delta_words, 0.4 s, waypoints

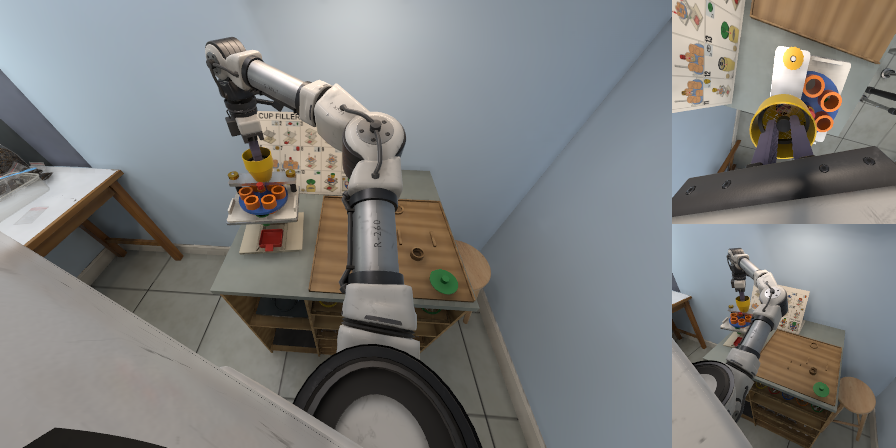R -216 336 549, 0 100 0, 44 0 -90, 18. Base. Camera 1400, 0 74 67, 100 0 0

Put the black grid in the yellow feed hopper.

R down 4 tipaway 0 open 10 B500500500
